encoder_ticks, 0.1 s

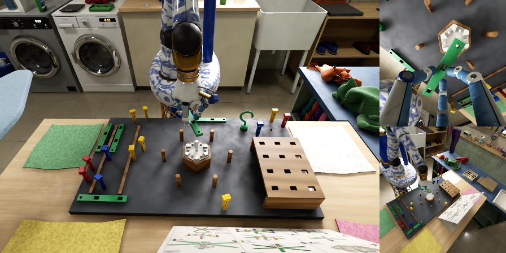R joints -30 16 -22 115 8 50 73, 446 71 158, 0 1 -100, 35 -94 -1, 23, tips 0 -23 147, 15 9 146, -16 10 146. Torso joints 532. Base. Camera 966 90 614, -73 -2 -69, -2 100 -1
1711,2226,1795,3359,2141,2621,2875,23,0,-23,147,15,9,146,-16,10,146,532,0,0,2048

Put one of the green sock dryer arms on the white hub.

1743,2238,1805,3415,2144,2553,2775,8,0,-17,145,13,5,145,-13,6,145,532,0,0,2048
